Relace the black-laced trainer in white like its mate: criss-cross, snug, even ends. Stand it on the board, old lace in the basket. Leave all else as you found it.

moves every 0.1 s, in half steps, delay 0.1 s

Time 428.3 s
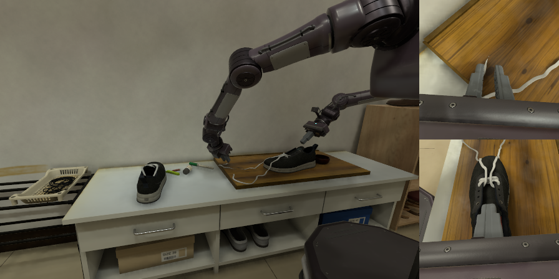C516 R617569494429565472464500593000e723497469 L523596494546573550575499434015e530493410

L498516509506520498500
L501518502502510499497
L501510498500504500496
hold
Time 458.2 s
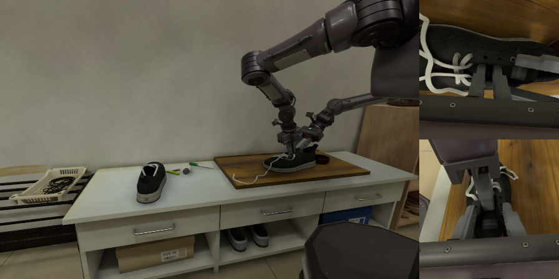C516 R610575491428563472464500593040e716501469 L604582488529594519588466534010e537488425

hold
hold
hold
L498494501514496506500
L496488501528490511500e479496479
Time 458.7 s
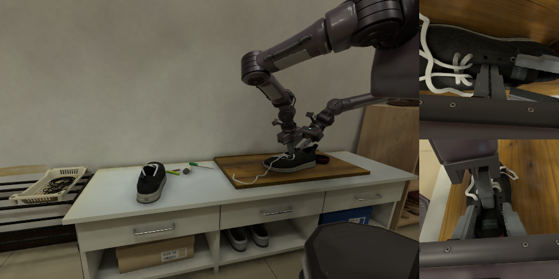C516 R610575491428563472464501593040e716501469 L604582489529594520588466534001e536488424

L496486499532488511500
L493484504533486513500
L490486507531486512500
L485484513528484509500
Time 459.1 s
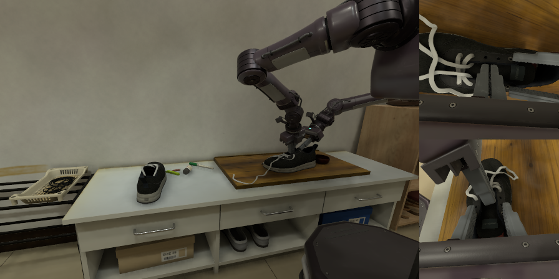C516 R610575491428563472464500593040e716501469 L603579489517588545588466534001e532488418

L472480512513472500500
L459476508497460490500
L454474505492456486500
L452474501494456485500
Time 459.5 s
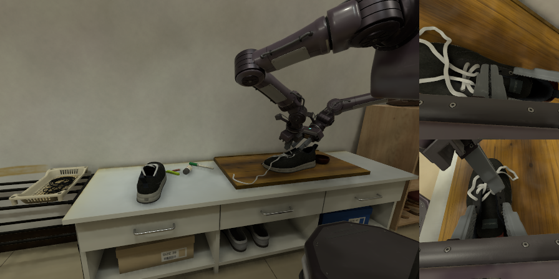C516 R610575491428563472464500593040e716501469 L595575492506585553577462552001e530488415

L446470493502456491500
L441466484513454500500
L437462477516452506500
L434462474517452508500e489496478
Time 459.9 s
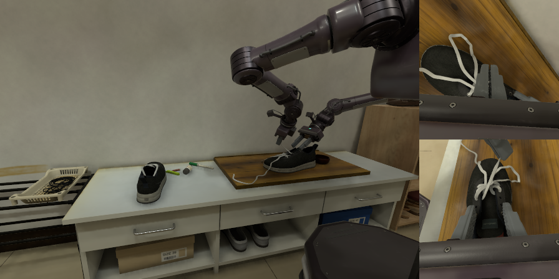C516 R610575491428563472464500593040e716501469 L583568490491582556553456573001e526487408

L433460472517452508500
L433458470517456508500
L429456471512470507500
L423454471506484505500
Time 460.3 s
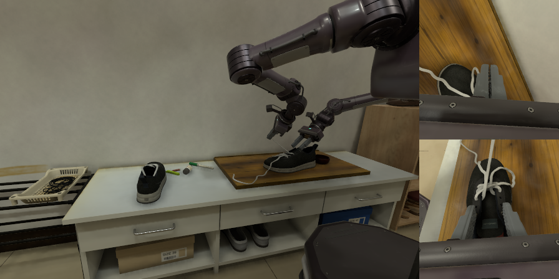C516 R610575491428563472464500593040e716501469 L568559483468574559529448580001e523487401

L420452469503490503500
L423450471503490503500
L423450473504490505500
L421450473504490505500
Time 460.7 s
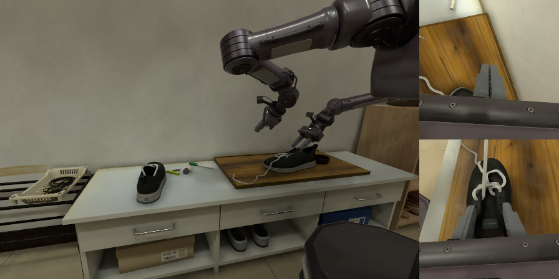C516 R610575491428563472464500593040e716501469 L550548477461571558523446581001e517478387

L421450471501490504500
L423450471503492503500
L421452471503492503500
L423452471503490503500
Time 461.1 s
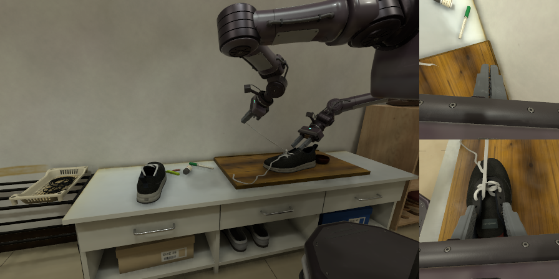C516 R610575491428563472464501593040e716501469 L533537471455569557519445581001e516469371

L433454476503492503500
L442460480501494504500
L452468485
L466478491
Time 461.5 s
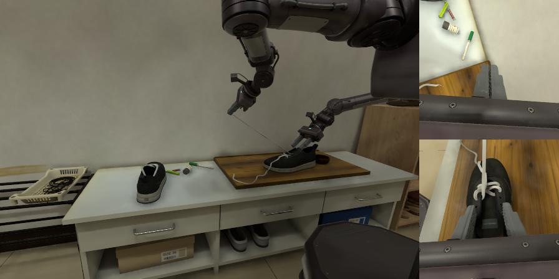C516 R610575491428563472464500593040e716501469 L518528466450567555516444582001e517463360

L482488495
hold
hold
hold
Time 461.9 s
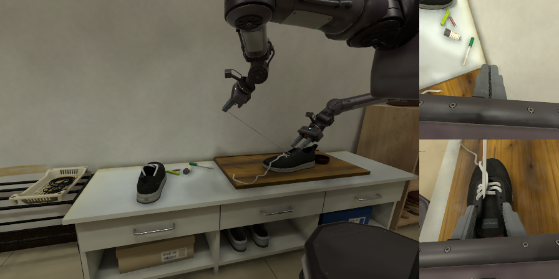C516 R609575491428563472464500593040e716501469 L515527465451567555516445582001e518462358

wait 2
Le500508500
hold
L496494499
Le501508502
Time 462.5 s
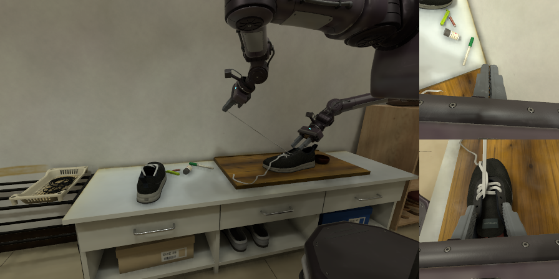C516 R609575491428563472464500593040e716501469 L515527465451567556516444582001e518463357

hold
Le500512500
hold
hold
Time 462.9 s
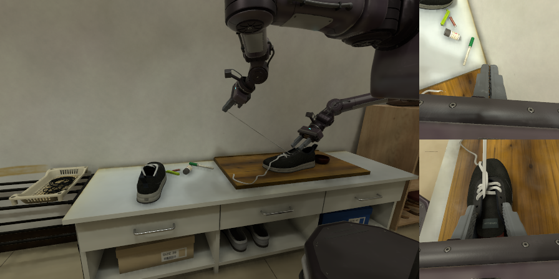C516 R609575491428563472464500593040e716501469 L515527465451567556516444582001e518465357

L507516458503486497500e507518475
L518536418507474490500
L524544403509472487500
L528548402507472488500
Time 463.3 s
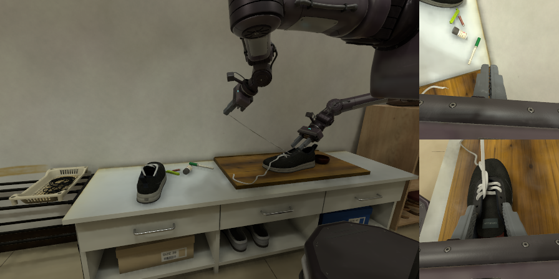C516 R609575491428563472464500593040e716501469 L517532453448568552503441581001e523469345

L529548408507472488500e543506425
L529546414504474486500e546500428
Re497504497 L525534436500484487500e537500449
L520520461495496489500e526520469
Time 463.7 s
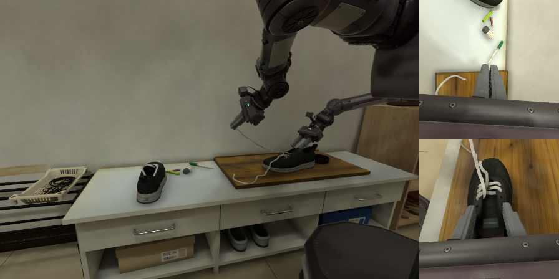C516 R609575491428563472464500593040e715501469 L523542434446572544481439577001e532469330

L519516473492500488500e533558471
L513512473493498490500e560598464
L517514474493500490500e592636467
L527516479492502488500e586632489
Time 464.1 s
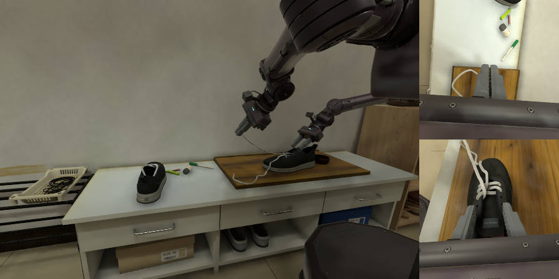C516 R609575491428563472464500593040e716502469 L526545428451578539475445579001e546489322

R506504500 L531516478492502486500e560596512
R504492501501502498500 L541528461487502477500e535564519
R504480501501502498460 L555540440480502466500e502524514
R519468507 L565544425474502462500e465464500
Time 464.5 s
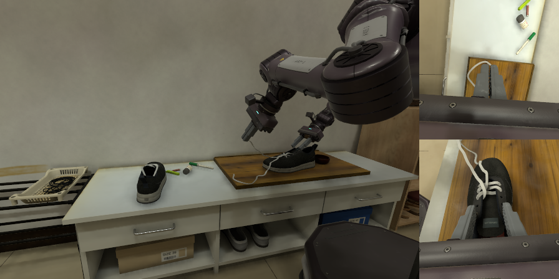C516 R610574491428564473465500594040e717501469 L535551421465588534469456584001e555504325

R546470516500502500500 L572546418472502460500e446422487
R546480514 L576546417471504458500e449410488
R521490506 L575546422471504458500e449414498
L566544454476514469500e430428531
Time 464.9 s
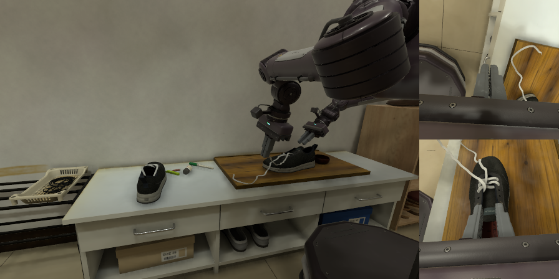C516 R617569493428564474466500594004e723498468 L550561404494599514462485591001e546486322

R499500498 L555542494486530487500e404438572
L538536524494538502500e396444606
L526526538498538509500e401446631
L519520544501536510500e415440652
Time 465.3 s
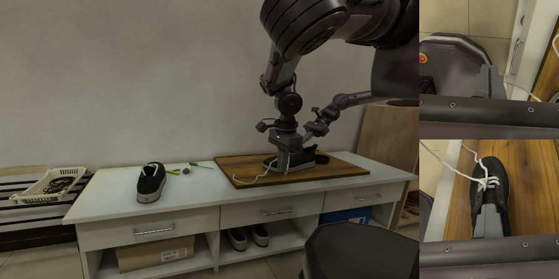C516 R617569493428564473465500594000e723498468 L561570404503600504483497598001e524474343

L518522549503536512500e438444666
L522524552503540512500e463462671
L525526555504544513500e487488662
L527528565505548515500e505516646
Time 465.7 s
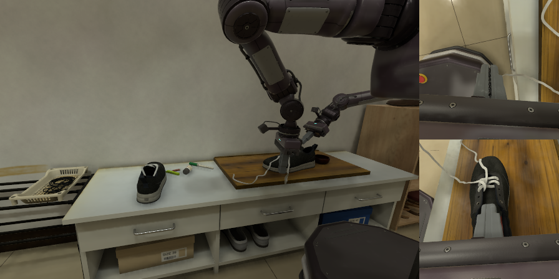C516 R617569493428564473465500594000e723498468 L565576415495600505512495599001e515465380

L530534575505554515500e520534632
L534536580505558517500e531550612
L535536584506560519500e540552601
L528540575505554517500e542540586
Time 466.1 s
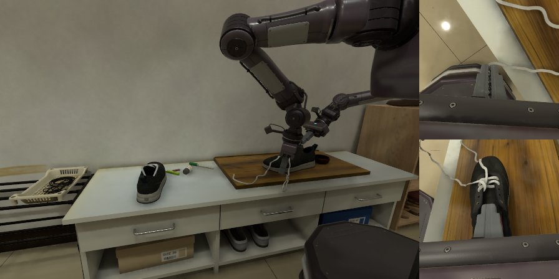C516 R617569493428564473465500594000e723498468 L572584432486598513552496585001e522475406

L515544564504542513500
L498548551502526508500e521526529
L484550538e509530502
L474544531e505522496
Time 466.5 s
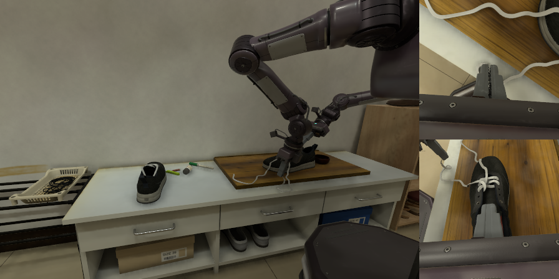C516 R617569494428564473465500594000e723498468 L574595445482597519573500568001e527482414

L468528532e501508498
L465512537
L462502540
L470498532500502500512
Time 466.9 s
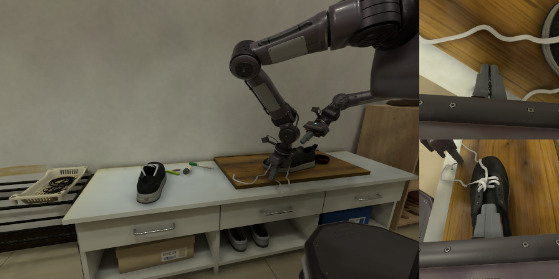C516 R617569493428564473465500594000e723498468 L566600453482597519573500568001e527482414

L487498514
hold
hold
L499498498
